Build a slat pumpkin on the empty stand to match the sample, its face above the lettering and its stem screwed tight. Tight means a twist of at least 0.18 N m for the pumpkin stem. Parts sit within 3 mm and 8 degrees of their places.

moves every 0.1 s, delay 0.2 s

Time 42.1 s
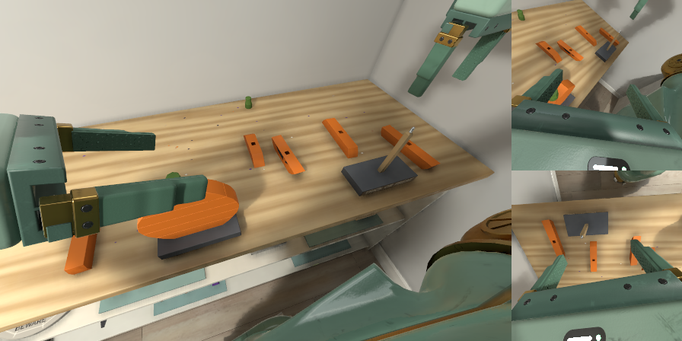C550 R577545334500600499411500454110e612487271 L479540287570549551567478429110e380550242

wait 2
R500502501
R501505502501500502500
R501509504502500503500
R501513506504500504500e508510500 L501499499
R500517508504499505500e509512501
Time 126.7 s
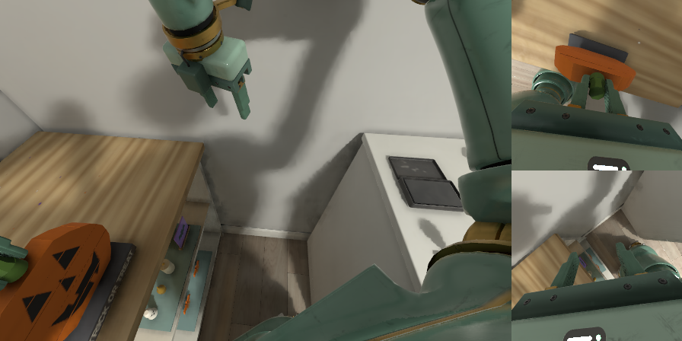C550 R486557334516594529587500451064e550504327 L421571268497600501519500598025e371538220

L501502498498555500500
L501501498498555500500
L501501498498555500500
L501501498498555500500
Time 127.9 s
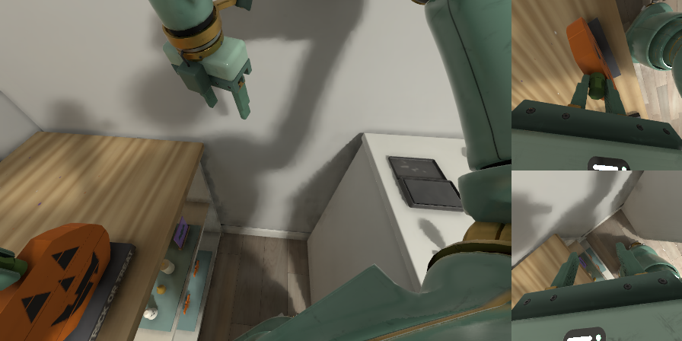C550 R486557334516594529587500451064e550504327 L420571268497600501556502417025e372546223

hold
hold
L500500499500500500500
hold
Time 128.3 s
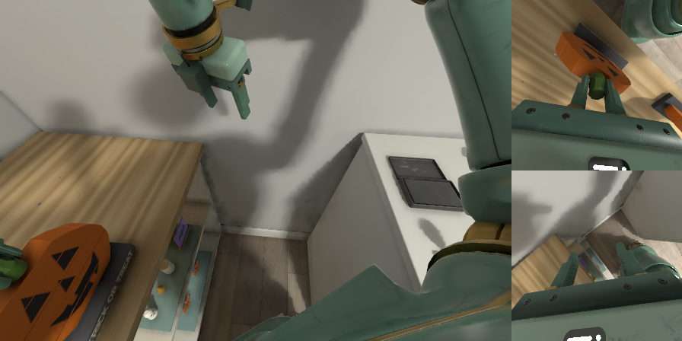C550 R486557334516594529587500451064e549504327 L420571268497600501532501405025e372546223

hold
hold
L500499499
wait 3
L500500499500500500515
L500500499500500500514
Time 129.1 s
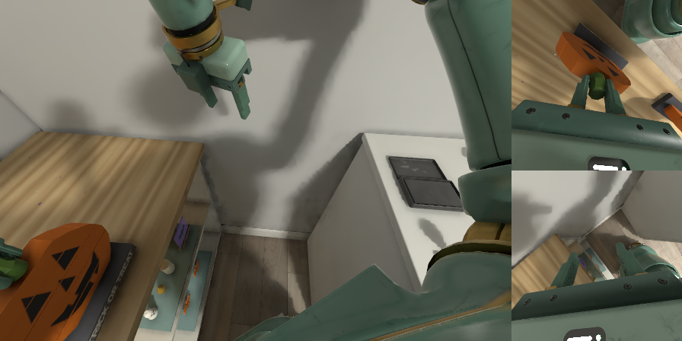C550 R486557334516594529587500451064e550504327 L420571268497600501532502405025e372546223

hold
hold
hold
L500500499499485500500e498489496
L500500499500464500500e496474490
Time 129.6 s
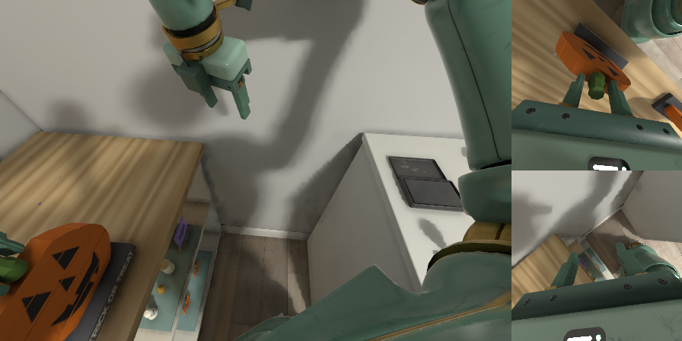C550 R486557334516594529587500451064e550504327 L420571268497600501532502405040e372546223

L501500500501450500500e496466487
L501500500502446500500
L501499500502445499500
L501499500502446499500
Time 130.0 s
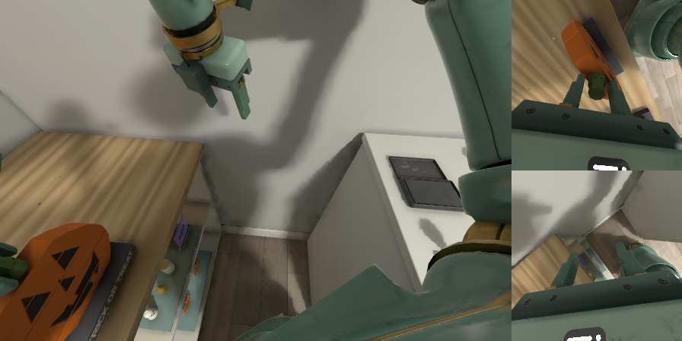C550 R486557334516594529587500451064e550504327 L420572268497600500576502435039e371535219

L501499500501446499500
L501499499501446500500
L500499499501446500500
L500499500501446500500
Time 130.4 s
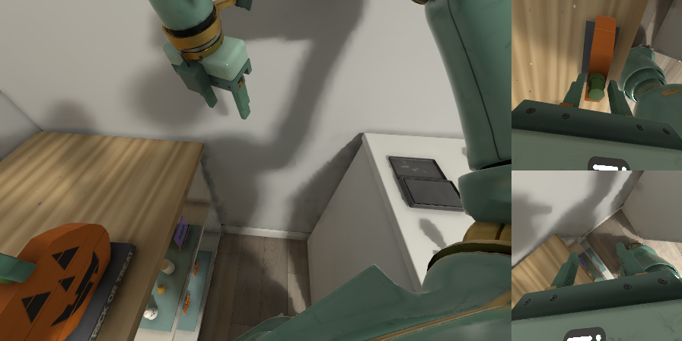C550 R486557334516594529587500451064e550504327 L421572268498600500600502498039e370531217

L501499500501446499500
L501499500501446500500
L501499500501446500500
L500499500501446500500
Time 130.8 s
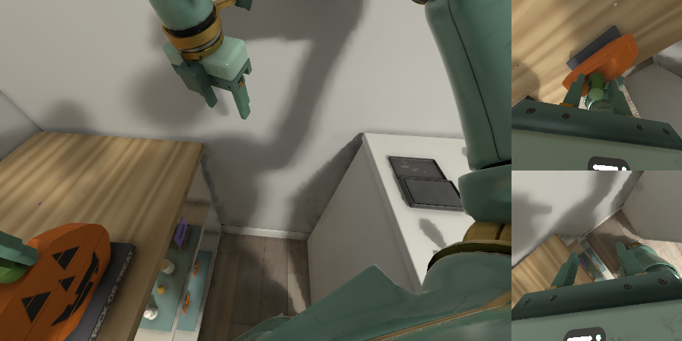C550 R486557334516594529587500451064e550504327 L421572268498600501572501569039e371525215

L500500500501446500500
L501500500501446499500e503486496
L501499499501446499500
L501499499501446500500
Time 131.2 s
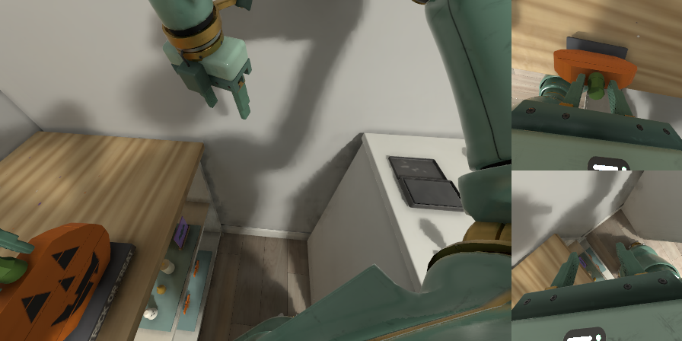C550 R486557334516594529587500451064e550504327 L420572268498600501492499600039e372518214

L501499500501446500500
L501499500501446499500
L500499500501446499500
L500499499501446500500
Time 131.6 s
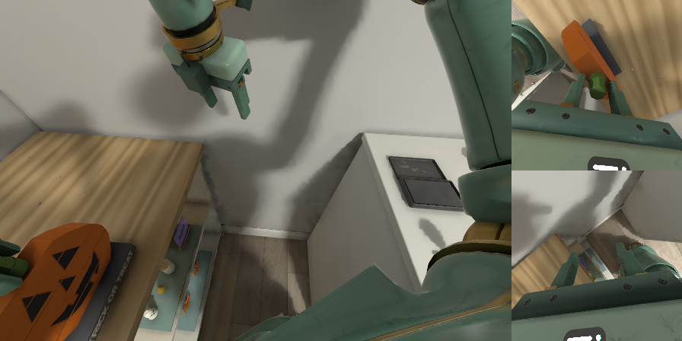C550 R486557334516594529587500451064e550504327 L421572268497600501431497572039e373514213

L501499500501446500500
L501499500501446499500
L501500500501446499500
L500500499501446499500e504491498
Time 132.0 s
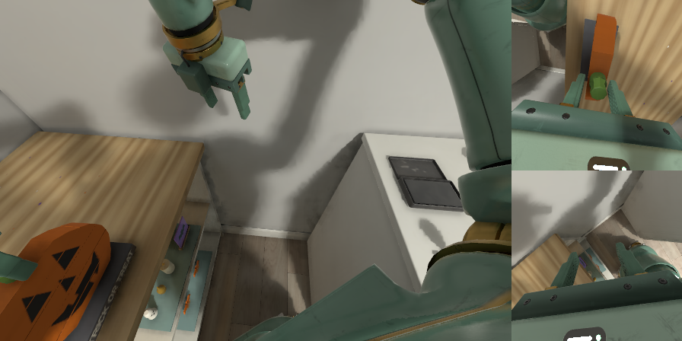C550 R486557334516594529587500451064e550504327 L421572268496600501400497492039e376507212

L501499499501446499500e503494499
L501499499500447499500e501498501
L500499500500462500500
L500499500500483500500
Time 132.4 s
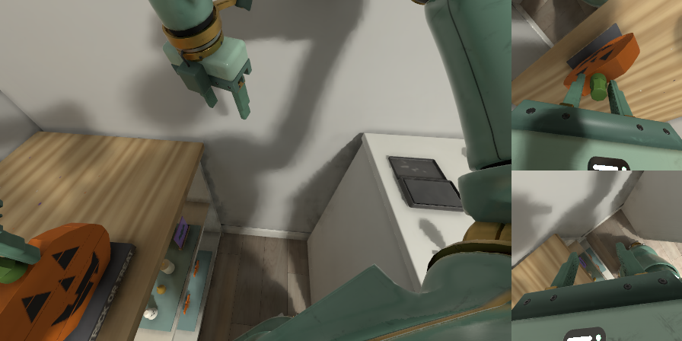C550 R486557334516594529587500451064e550504327 L421572268497600501435498424039e377504212

L500500500501496500500
hold
hold
L501499499
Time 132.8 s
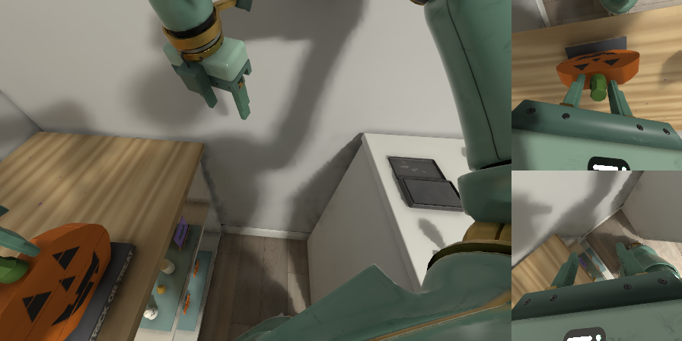C550 R486557335516594529587500451064e550504327 L420572268497600501456499410039e377504211

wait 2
L501499499
hold
L501499499
hold
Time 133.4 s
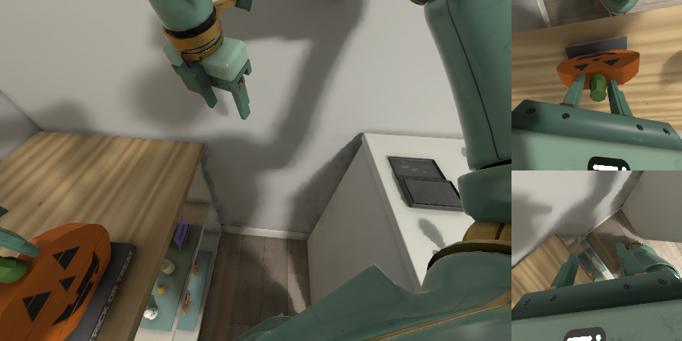C550 R486557335516594529587500451064e550504327 L421572268497600501455499411039e378503211

hold
L500499500500500500460
hold
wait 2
L501499500499506500500
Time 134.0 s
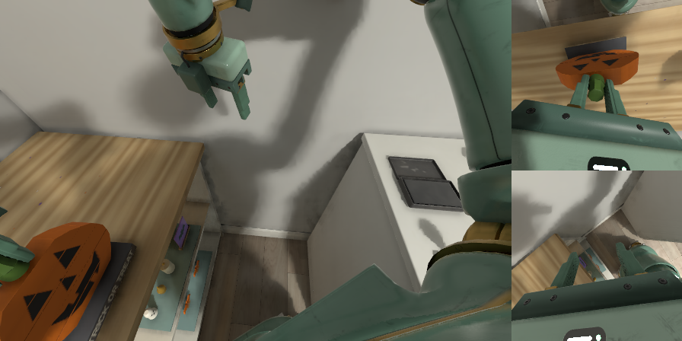C550 R486557335516594529587500451064e550504327 L421571268497600501455499411026e378504211

L501499500499526501500
L501499501499545501500
L500500501499554501500
L500500500498555501500
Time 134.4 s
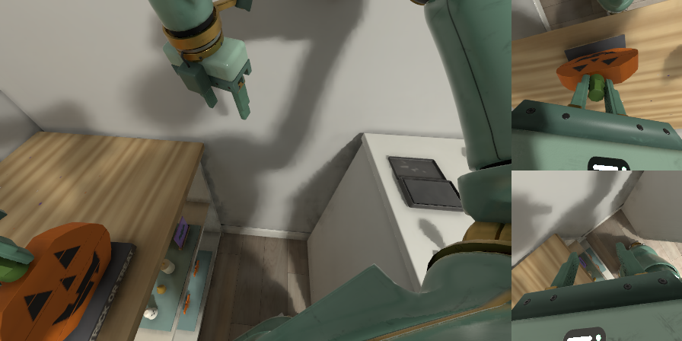C550 R486557335516594529587500451064e550504327 L421571267497600501435498424025e376506212

L500500500498555501500
L501500501498555501500
L501500501499555500500
L501500501499556500500
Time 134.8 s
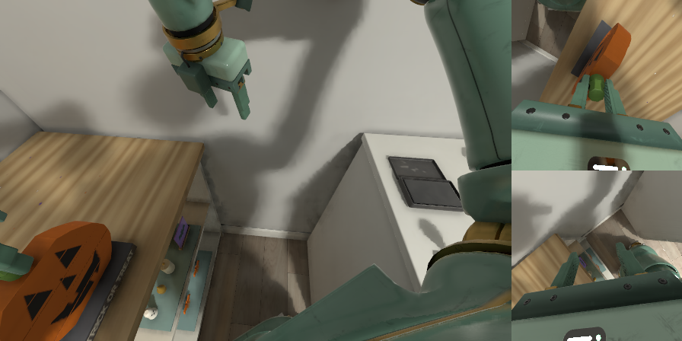C550 R486557335516594529587500451064e550504327 L421571268496600500400496492025e374512213

L501500501499556500500
L501500501499555500500
L501500501499555500500
L501500500499555500500
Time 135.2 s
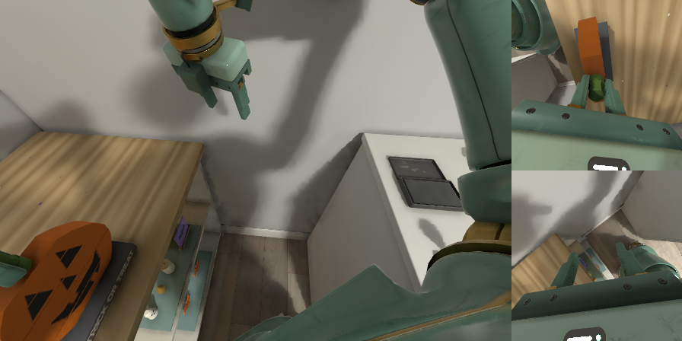C550 R486557335516594529587500451064e550504327 L421571268496600501424497565025e373518214

L502500500499555500500
L502500500499555500500
L502501499499556500500
L501501499499556500500
